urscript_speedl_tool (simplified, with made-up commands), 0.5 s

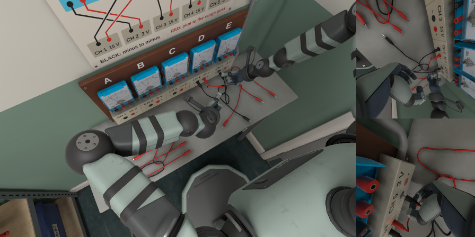R 187 707 487, -94 31 14, 34 92 20, 2, tips 15 28 90, 16 47 92, 6 38 52, -9 36 47. L 143 596 328, 53 6 84, 7 -100 2, 11, tips 14 -23 90, 15 -56 91, 5 -36 63, -9 -34 55. Base. Camera 762, -1 93 38, 100 1 0

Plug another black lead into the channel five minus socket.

right: speedl(in_tool([0.004, -0.003, -0.001, 0.08, 0.00, 0.06]), a=5)
right: rq_move(255)
right: set_thumb([0.003, 0.015, -0.010])
right: set_index([0.004, -0.016, -0.013])
right: set_middle([0.000, 0.000, 0.000])
right: set_ring([0.000, 0.000, 0.000])
left: speedl(in_tool([0.000, 0.000, 0.000, 0.00, 0.00, 0.00]), a=5)
left: rq_move(220)
left: set_thumb([0.000, 0.000, 0.000])
left: set_index([0.000, 0.000, 0.000])
left: set_middle([0.000, 0.000, 0.000])
left: set_ring([0.000, 0.000, 0.000])
set_base([0.000, 0.000, 0.000])
